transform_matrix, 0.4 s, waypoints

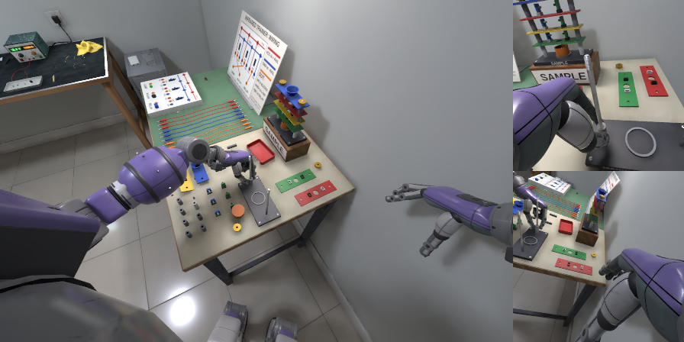R 328 -249 200, -8 16 -98, 91 42 0, 96, tips 15 -12 123, 21 106 124, 4 106 125, -13 107 122. L 438 139 49, -16 -40 -90, -91 42 -3, 4, tips 15 -33 124, 16 -59 126, 7 -45 62, -11 -43 56. Base. Camera 93 20 605, 56 16 -82, 27 -96 0
right matrix: -0.416 0.906 -0.075 0.328 0.893 0.423 0.156 -0.249 0.173 -0.003 -0.985 0.200; gripper: 0.096; thumb: 0.015 -0.012 0.123; index: 0.021 0.106 0.124; middle: 0.004 0.106 0.125; ring: -0.013 0.107 0.122
left matrix: -0.392 -0.907 -0.157 0.438 -0.815 0.421 -0.398 0.139 0.427 -0.028 -0.904 0.049; gripper: 0.004; thumb: 0.015 -0.033 0.124; index: 0.016 -0.059 0.126; middle: 0.007 -0.045 0.062; ring: -0.011 -0.043 0.056
base: 0.000 0.000 0.000

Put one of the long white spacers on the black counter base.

left matrix: -0.435 -0.880 -0.191 0.442 -0.781 0.474 -0.406 0.182 0.448 -0.028 -0.894 0.084; gripper: 0.019; thumb: 0.015 -0.021 0.124; index: 0.015 -0.072 0.125; middle: 0.007 -0.045 0.064; ring: -0.011 -0.042 0.061
